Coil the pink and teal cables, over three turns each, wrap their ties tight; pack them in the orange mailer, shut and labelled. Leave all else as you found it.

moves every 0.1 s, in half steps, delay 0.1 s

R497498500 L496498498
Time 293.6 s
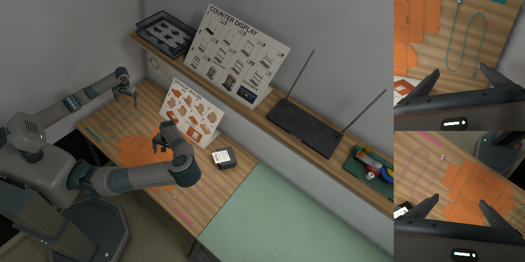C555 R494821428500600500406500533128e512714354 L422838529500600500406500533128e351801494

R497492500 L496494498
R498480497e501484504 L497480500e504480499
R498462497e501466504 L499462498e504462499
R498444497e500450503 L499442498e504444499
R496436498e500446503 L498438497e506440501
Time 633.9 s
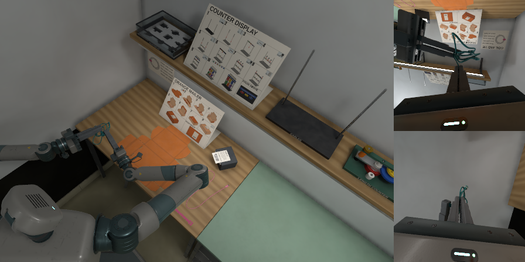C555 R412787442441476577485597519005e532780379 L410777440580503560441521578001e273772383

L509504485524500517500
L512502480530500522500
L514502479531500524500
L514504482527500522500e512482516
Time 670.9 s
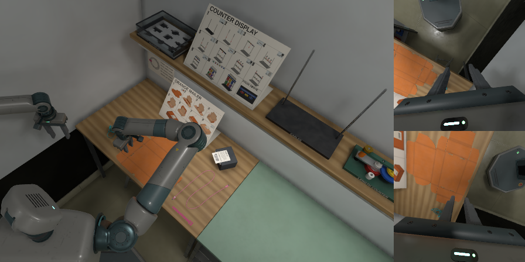C555 R442805428498599516451513414030e519711388 L358794433501600500400501499060e289704387

hold
hold
R499500498
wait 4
B499496496
B497488489
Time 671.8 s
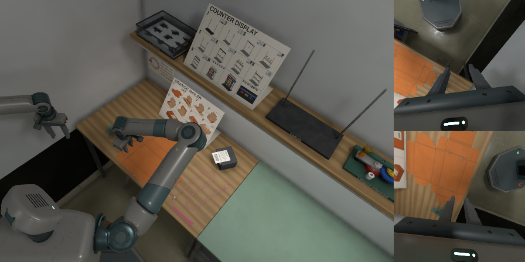C555 R442805428498599516451513414030e519711388 L358794433501600500400501499060e289704387

B495478481
B493469473
R512498496501500502500 B491461465
B489453458
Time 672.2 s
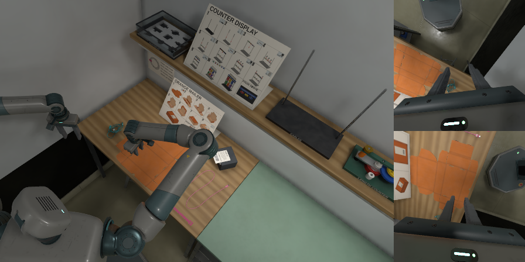C555 R460805423499599516446513417030e532711380 L377794433501600500400501505060e302704391

B488447452
B486442448
B484438443
B482434440
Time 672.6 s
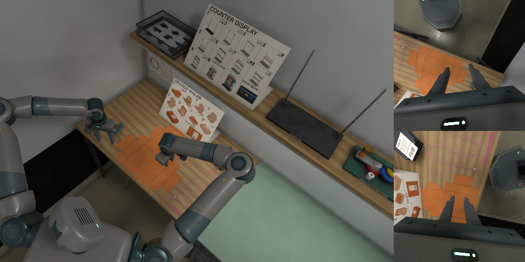C555 R502805407501599516434513426030e564710356 L421794429501600500402501519060e338704398

B482432437
B482430436
B482430436
B482431438
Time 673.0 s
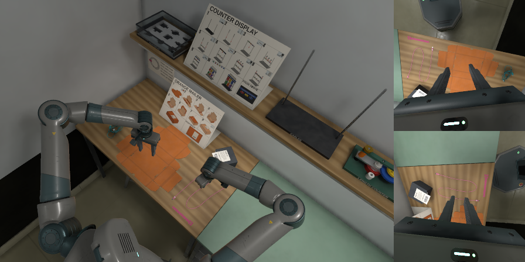C555 R551805378504599516422513439030e602710317 L476794415501600500407501537060e387704399

B483434440
B484438443
B485443447
B487448452
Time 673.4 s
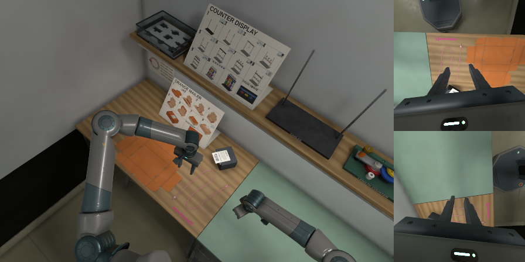C555 R592805343507599515412513453030e632711273 L524794392500600500415500553060e435704392

B489454458
B491462465
B493470473
R494498502 B495479481
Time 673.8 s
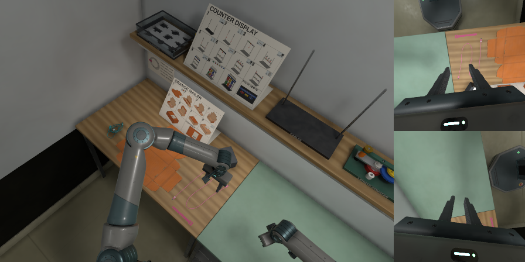C555 R616805316508599514408513464030e648711240 L554793372500600500422500562060e468704382

B497488489
hold
hold
hold
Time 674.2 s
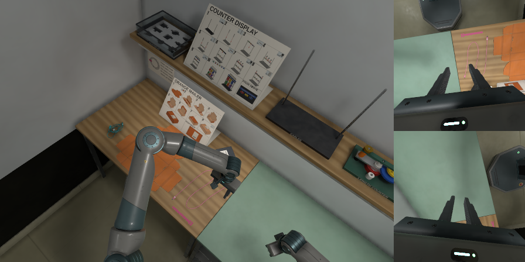C555 R620805309509599514407513466030e652711229 L560793367500600500423500564060e477704378

hold
hold
hold
hold
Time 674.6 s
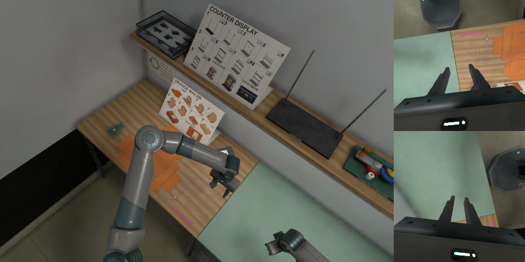C555 R620805309509599514407513466030e652711229 L559794368500600500423501564060e477704378

hold
hold
L517540525500506500500
L538580549500510500500
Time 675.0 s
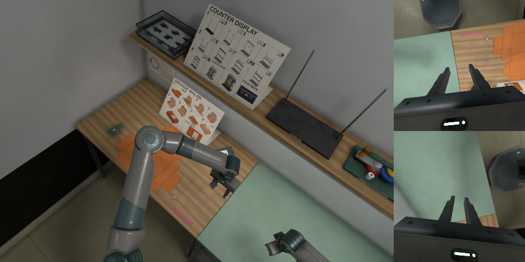C555 R620805309509599514407513466030e652711229 L560794368501600500423501564060e477704378

L553614571500514500500e566582520
L557620577500516500500e571588516
L557620577502518499500e571588510
L556620575502518499500
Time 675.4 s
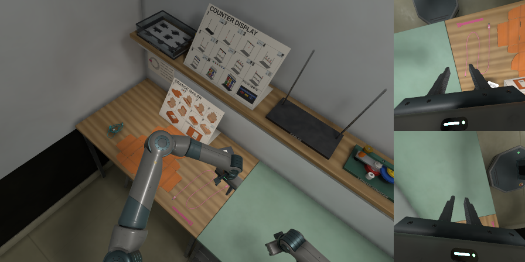C555 R620805309509599514407513466030e652711229 L569812379500600499429501571060e486716381

L556620575503516498500
L556620575503516498500
L557620577503516498500e580610486
L556620575502516499500e587614475
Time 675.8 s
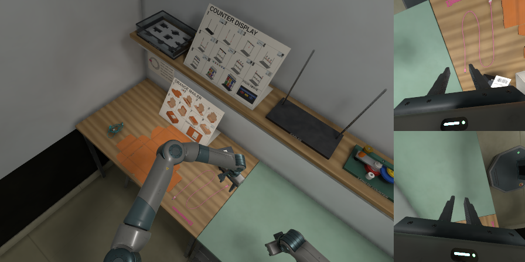C555 R620805309509599514407513466030e652711229 L579833392500600499436501577060e498732381

L554612572502516499500e591612464
L552604566503514498500
L538580552504512499500
L521546530
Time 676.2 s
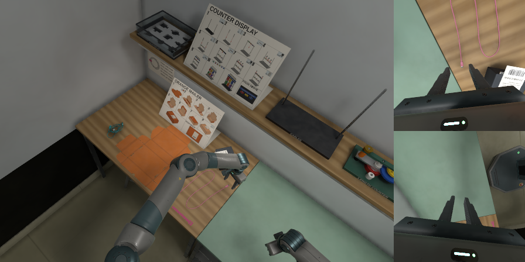C555 R620805309509599514407513466030e652710229 L588853405499600498444501583060e513751376

L507516512
hold
hold
hold
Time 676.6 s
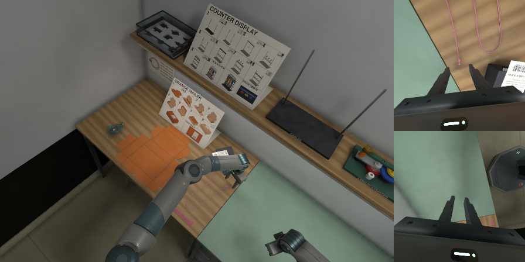C555 R620805309509599514407513466030e652710229 L590857407499600500446500584060e518758373

hold
hold
L498496497
hold
hold
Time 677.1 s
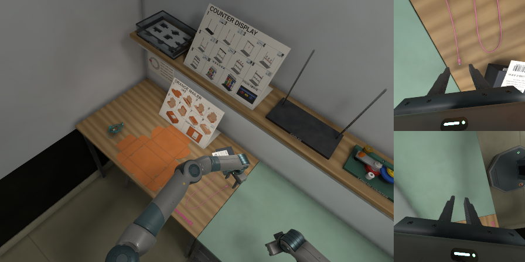C555 R620805309509599514407513466030e652711229 L590857407499600500445500584060e518758373

hold
L494516499499500498466
L494536499
L493552501
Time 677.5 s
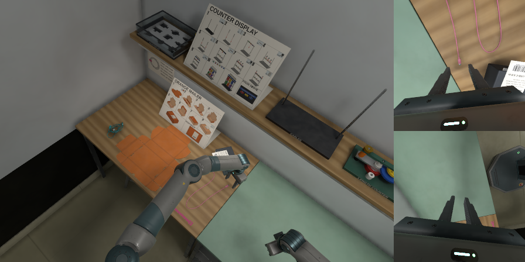C555 R620805309509599514407513466030e652710229 L590857407500600500445500584042e518758373

L496552501
L496542501
L497530500
L496516498
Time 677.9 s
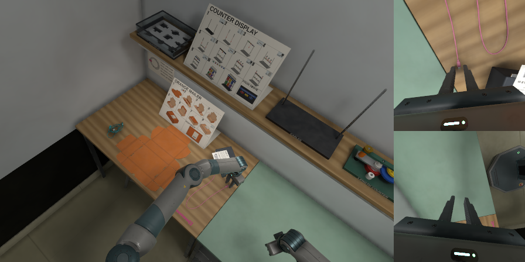C555 R620805309509599514407513466030e652711229 L590866408500600499446501584026e519766371

L496508498
L498502497
L498500497500500500474
hold
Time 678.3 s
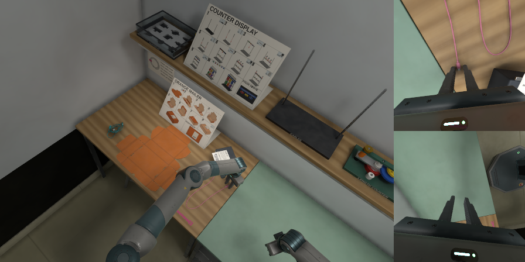C555 R620805309509599514407513466030e652710229 L589869408500600499445500584026e520768370

hold
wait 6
L495496496
hold
hold
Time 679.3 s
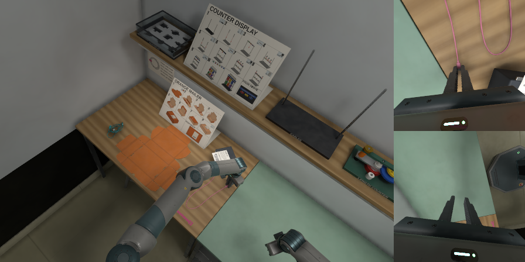C555 R620805309509599514407513466030e652711229 L590869408500600499446501584010e520768370

hold
hold
R491480502519472508500 L495448491e491460512
R485460507537442515500 L494400482
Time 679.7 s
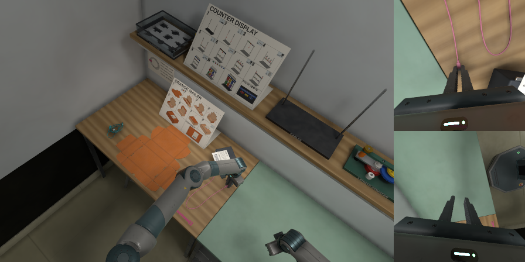C555 R620805309509599514407513466030e652710229 L589869408500600499446501584010e520768370

R478444507552420521500 L489360470502494499500
R472442507556416523500 L487356451500490500500e458390530
R469446509554418521500 L485370438500484500500
R469452512552424521500 L483386430498484501500
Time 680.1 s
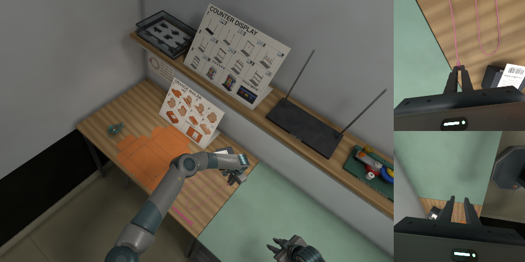C555 R616796311485590540428518433030e658719209 L588847402501600501442500582010e512751376

R466458511548426519500 L479400425498482501500
R463460511548428519500 L479406420498484501500e474422502
R460460511552430515500e508582478 L476404417498482501500e473420498
R455460514566438510500e506586478 L474398411498484501500e475418494
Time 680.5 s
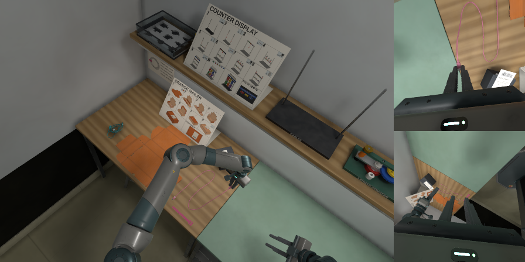C555 R611789313455574550460534415030e661733197 L585830389501600501435500576010e505734379

R446460522580448501500e503588478 L470388407498486501500e471416492
R432462533592458494500e501600482 L467384406497488500500e469416489
R417462540598466492500e499610498 L466384407e473420485
R409466546595470492500 L466392415497492502500e475426481
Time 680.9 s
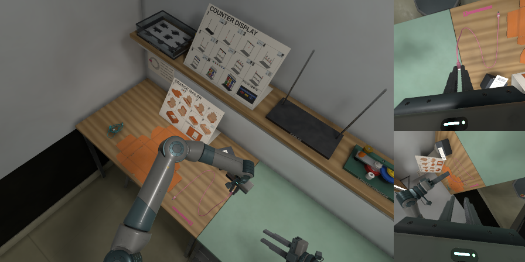C555 R602783317437547562485571431030e662747192 L581811374501600501429500570010e499719378

R406468548589474494500 L467398419497494502500e480432480
R401472552586474494500 L469400421498494501500e480434478
R395476551588474495500 L467398419498494501500e479434476
R387482560570480496500e447672602 L465396413498494501500e478432472
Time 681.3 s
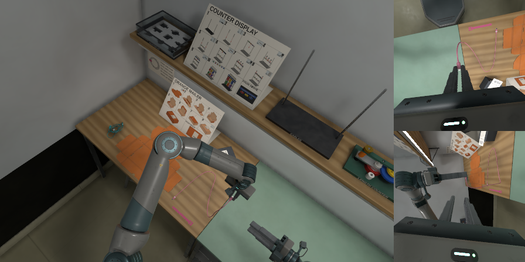C555 R586777326428516568498597475030e660768197 L575793360500600501426500567010e494705374

R384490575543490497500e445632619 L461392408498494501500e477430470
R403492568517496499500e461572606 L468412426e482444474
R439494542e479530567 L478448456
Re492508526 L489480483498498501500
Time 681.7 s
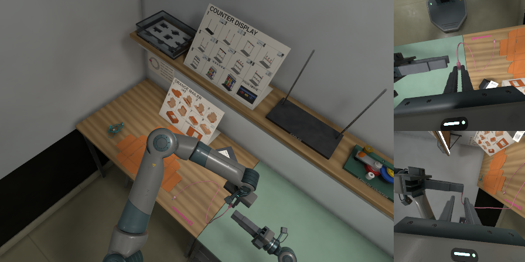C555 R569775337423500564500600500030e652791215 L570777346500600501424500565010e489693369

hold
hold
R499500498
hold
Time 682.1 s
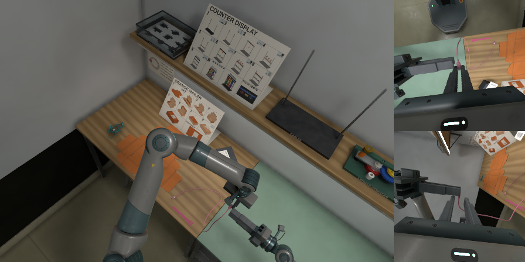C555 R568776338423500564500600500030e652792218 L569776345500600500424500564010e489691368

hold
L496500501
hold
hold
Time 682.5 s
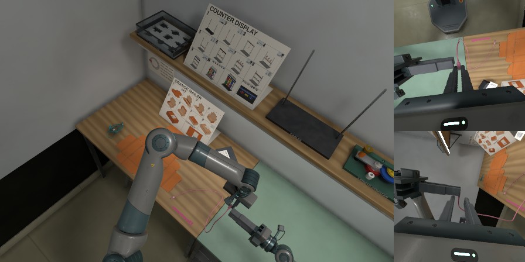C555 R567776338423500564500600500030e652792218 L569776345500600500424500564010e489691368

hold
hold
hold
R493498501
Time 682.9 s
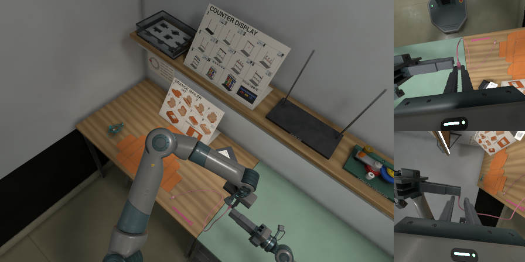C555 R568776338423500564500600500030e652792218 L569776345500600500424500564010e489692369

R477498516
R458498530
R450498539e493490559
R453498537e493486556
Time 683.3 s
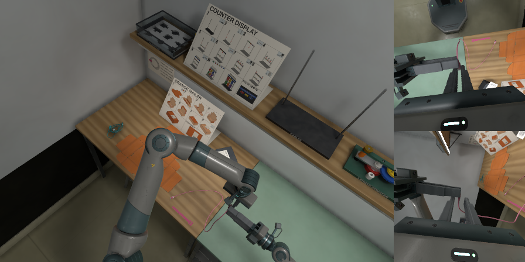C555 R564776341423500564500600500030e651792222 L569776345500600500424500564010e489691369

R462498530e494488545
R469498519e494492535
R480498510e496496521
R490498503e497500510
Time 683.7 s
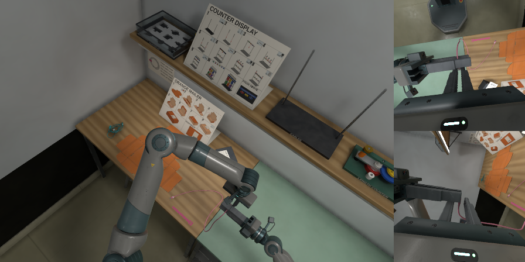C555 R557776347423500564500600500030e650790230 L569776346500600500424500564010e489692369

Re498502504 L499498498
hold
R499498498502500499470
hold
hold
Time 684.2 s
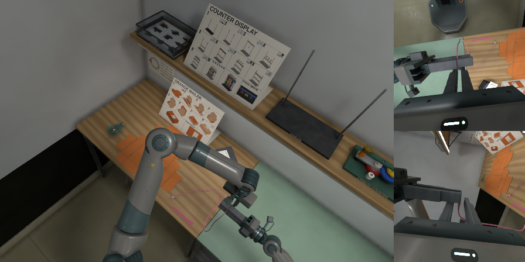C555 R557776347423500564500600500015e650789231 L569776345500600500424500564010e489692369

hold
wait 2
L499496498500500500515
hold
hold
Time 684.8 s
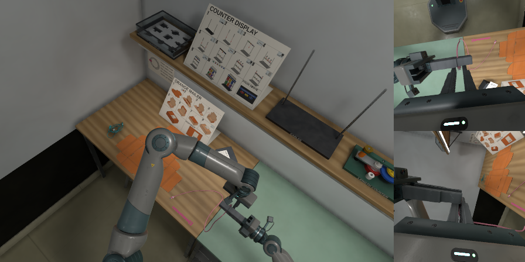C555 R557776347423500564500600500005e650789231 L569776346500600500424500564025e489692369

hold
L496494498
L496482498
L477462510500502500535
L443442531500506500500
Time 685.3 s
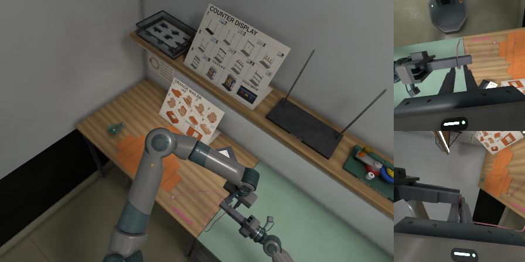C555 R557776347423500564500600500005e650789231 L569774346500600500424500565025e489691368

L403448555500512500500e393502522
L371476572500518500500e367520530
L360520581500522500500e359546537
L363558579500524500500e367566538
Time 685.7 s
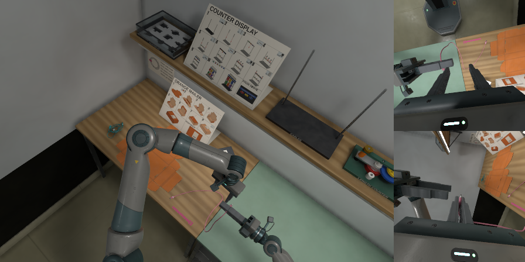C555 R557776347423500564500600500005e650789231 L553768355500600500429500570060e473691371

L377586573498522501500e380580535
L390608563500520503500e395586531
L402624556501518502500e410586524
L413634548501516502500
